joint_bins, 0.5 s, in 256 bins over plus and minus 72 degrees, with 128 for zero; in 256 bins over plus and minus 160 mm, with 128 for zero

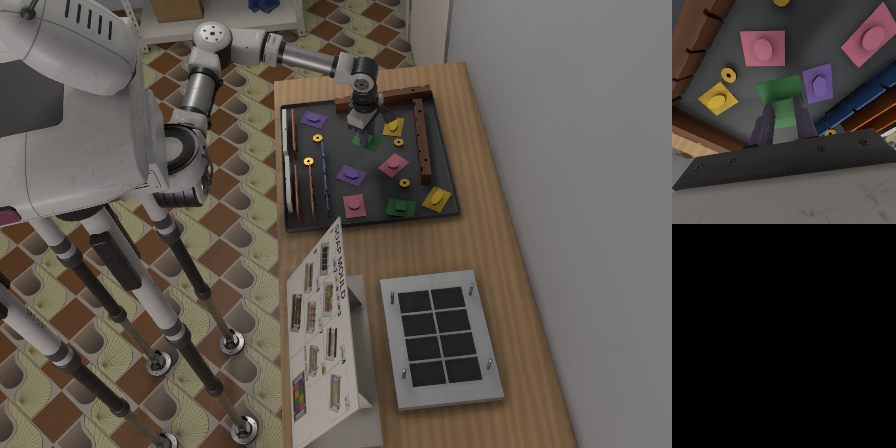R joints -76 101 103 101 82 75 22, 699 236 113, 1 1 -100, -70 -71 -2, 27. Torso joints 684. Base. Camera 445 -861 1336, 7 56 -82, 97 -22 -7

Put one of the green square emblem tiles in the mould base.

143 131 128 145 130 126 82 44 128 128 128 128
